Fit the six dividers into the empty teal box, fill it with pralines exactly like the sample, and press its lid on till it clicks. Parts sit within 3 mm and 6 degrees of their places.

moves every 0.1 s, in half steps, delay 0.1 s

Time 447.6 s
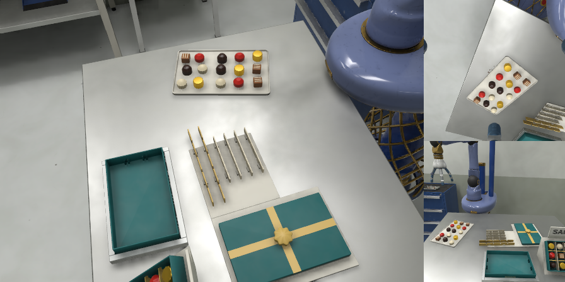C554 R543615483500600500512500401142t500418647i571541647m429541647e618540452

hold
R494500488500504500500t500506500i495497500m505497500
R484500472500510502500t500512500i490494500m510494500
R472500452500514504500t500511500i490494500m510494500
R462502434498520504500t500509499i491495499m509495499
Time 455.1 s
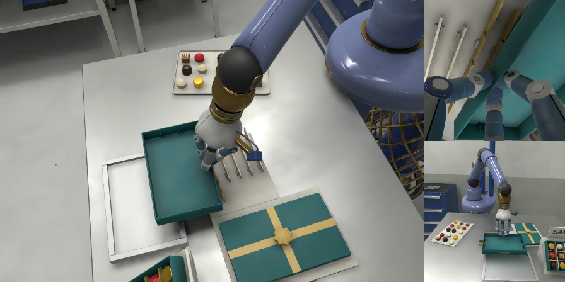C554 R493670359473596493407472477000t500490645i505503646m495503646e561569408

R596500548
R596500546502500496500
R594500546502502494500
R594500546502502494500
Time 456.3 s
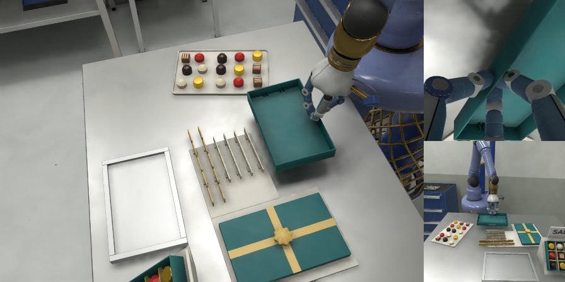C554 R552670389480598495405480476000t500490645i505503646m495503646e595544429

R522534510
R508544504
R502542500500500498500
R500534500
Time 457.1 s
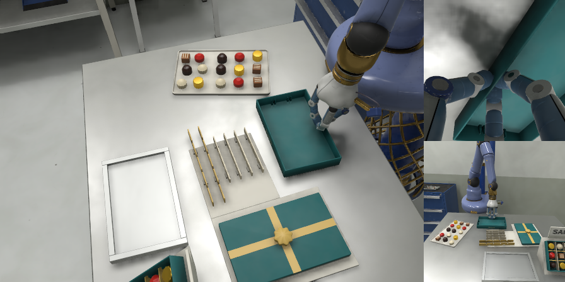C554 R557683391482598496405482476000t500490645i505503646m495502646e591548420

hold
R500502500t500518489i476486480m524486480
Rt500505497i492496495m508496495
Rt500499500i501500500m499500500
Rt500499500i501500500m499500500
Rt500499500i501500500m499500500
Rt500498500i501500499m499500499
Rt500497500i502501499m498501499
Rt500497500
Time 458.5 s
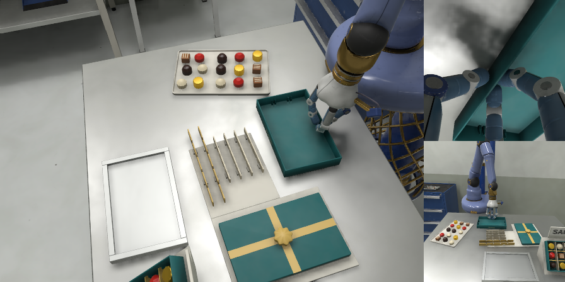C554 R557683390482598496405482476010t500485645i510506646m489506646e591548420

R500462502
R498462500m499501500
R488476496502500498500t500499500
R474494490
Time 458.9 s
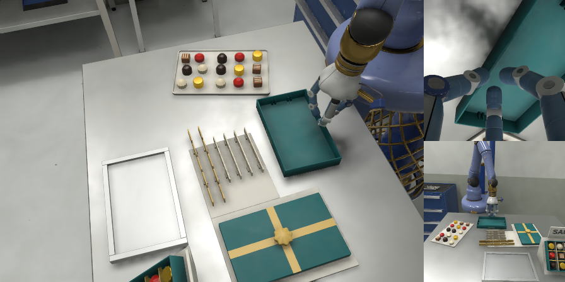C554 R557676391482598495405482476014t500485646i513507647m487507647e595544427

R450500482502498496500
R432500476502498494500
R416500472500498494500
R406500468500498494500
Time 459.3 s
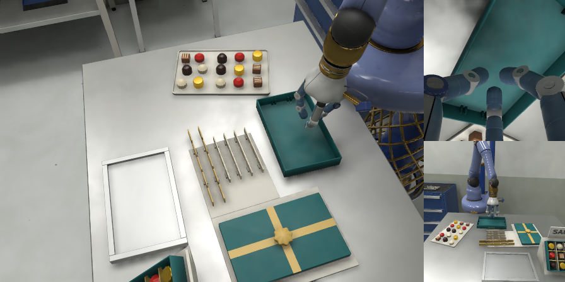C554 R547675387486599497404485475015t500484646i513507647m486508647e588547425

R404498466502498496500
R404498466502498496500
R404500466500498496500
R402500466500498496500
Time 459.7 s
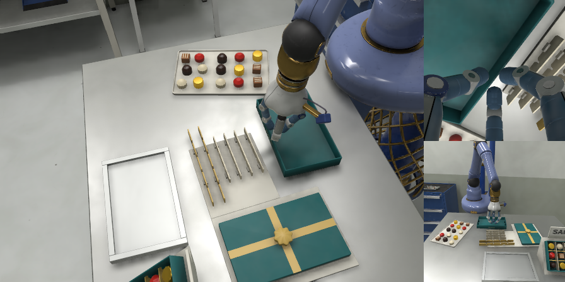C554 R527675380490600498404490473015t500484646i513507647m486508647e574554420

R404500466500498496500
R404500466500498496500
R404498466500498496500
R406498468500498496500
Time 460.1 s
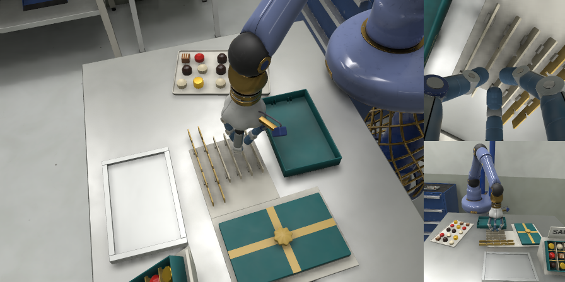C554 R506675372495600499404495472015t500484646i513507647m486508647e560565415

R418500472502500496500
R432500476502500496500
R452500482500498498500
R470502490
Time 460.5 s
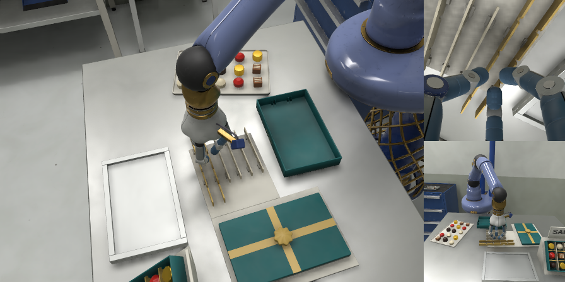C554 R488675366500600501404500471015t500484646i513507647m486508647e549581410

hold
R498500498
hold
R500500500500500500500
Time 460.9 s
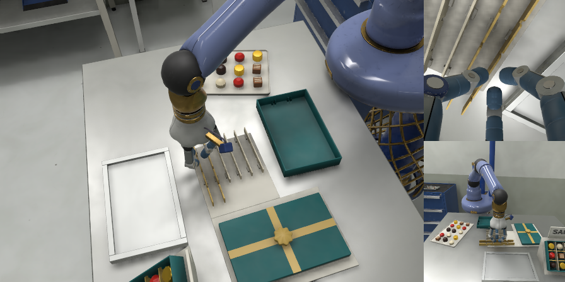C554 R484675364500600500405500470015t500484646i513507647m486508647e546585410

hold
hold
R500520500
R500540500
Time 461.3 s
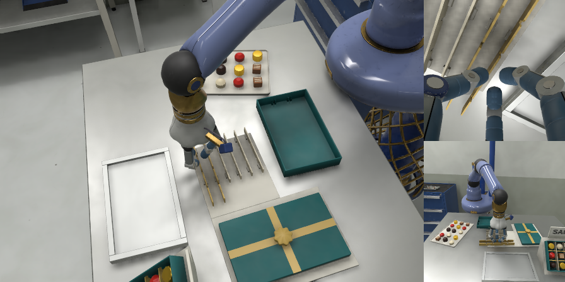C554 R484675364500600500405500470015t500484646i513507647m486508647e546585410

R500540500
R500524500
R500510502
R500504500
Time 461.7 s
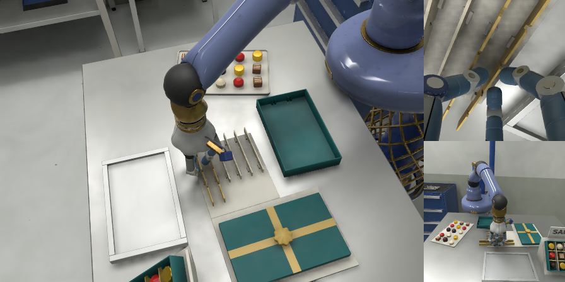C554 R484683364500600500405500470015t500484646i513507647m486508647e545588409

hold
hold
Rt500502500i498499500m502499500
Rt500504500i496497500m504498500
Ri496497500
